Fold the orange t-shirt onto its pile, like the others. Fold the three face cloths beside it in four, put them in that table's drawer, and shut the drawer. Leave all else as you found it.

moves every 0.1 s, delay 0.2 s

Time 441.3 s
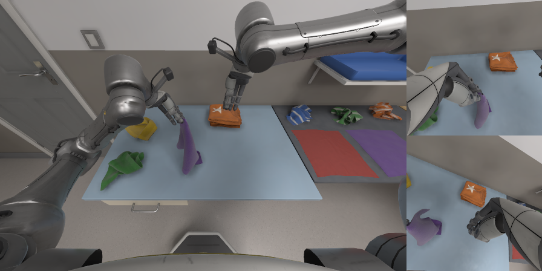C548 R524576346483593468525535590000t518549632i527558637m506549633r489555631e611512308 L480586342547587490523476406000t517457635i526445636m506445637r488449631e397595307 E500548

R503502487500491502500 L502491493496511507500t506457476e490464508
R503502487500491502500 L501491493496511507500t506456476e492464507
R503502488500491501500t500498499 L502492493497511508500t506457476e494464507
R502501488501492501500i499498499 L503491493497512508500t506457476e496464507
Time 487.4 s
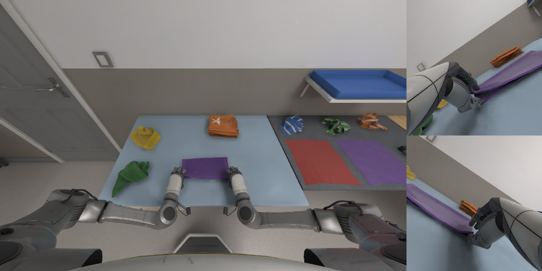C548 R538680330489574566496433574020t516533634i525568636m506569635r489569631e621622264 L474680330510574566496567426019t516467634i525431636m506432636r488430631e389622274 E500548

R500490489496500499500 L499492489495500500500t500503500
R500489490494500500500 L499490489494500500500t500498500
R501489490494500500500t500501500 L499488490495500500500t501496500i499500500
R500490492496500500500 L499490492496500500500t501496499
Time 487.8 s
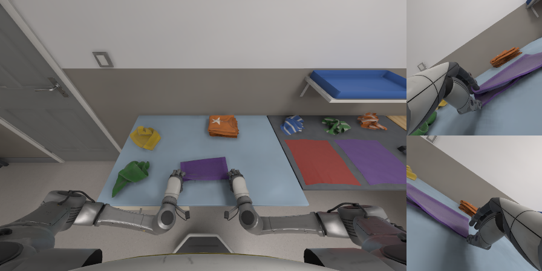C548 R538677324490577563496436577021t515532634i525568636m506569635r489569631e624620262 L473677324510577563496563423025t515472635i525431636m506432636r488430631e386621273 E500548

R500492495498500500500 L499493495497500500500
R500496497499500500500 Li500500499m500500499
L500498499t500499500
hold
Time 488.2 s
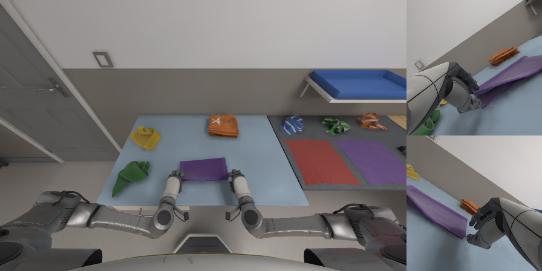C548 R538674322490580559496441580020t516532634i525568636m506569635r489569631e626619261 L473674322510581558496559419020t515468634i525431636m506432636r488430631e385620272 E500548

Lm501499500
L500499499
Lm500489500r500489500
Lm499488501r501486502
Lm499485503r501483503
Lm500484502r500483501
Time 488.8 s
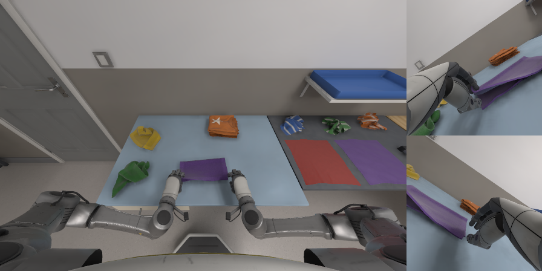C548 R538673321490581558496441581020t516532634i525568636m506569635r489569631e626619261 L473673321510581558496559419022t516467634i525431635m507427635r488425631e385620272 E500548

Lm500485501r500483500
Lm500487499r500485499
Lm500487498r500488498
Lm500489498
